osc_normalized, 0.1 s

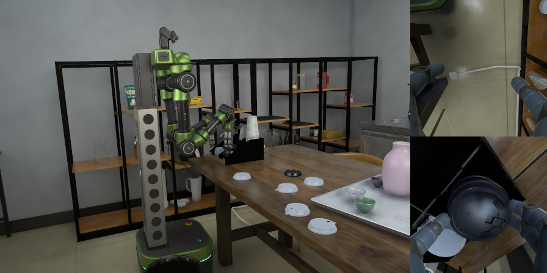R 397 -120 880, 0 0 -100, -60 -80 0, 75, tips 0 -47 145, 12 46 146, -12 46 146. L 444 389 784, 0 0 -100, 17 98 0, 88, tips 0 53 146, 12 -52 147, -12 -52 147. Base. Camera -363 -1942 1276, 31 94 -17, 95 -32 -5

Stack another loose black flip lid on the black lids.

[0.000, 0.002, -0.032, 0.000, 0.000, 0.000, 0.04, 0.000, 0.000, 0.000, 0.000, 0.000, 0.000, 0.000, 0.000, 0.000, 0.000, 0.000, 0.000, 0.000, 0.000, 0.000, -0.41, 0.000, 0.000, 0.000, 0.000, 0.000, 0.000, 0.000, 0.000, 0.000, 0.000, 0.000, 0.000]
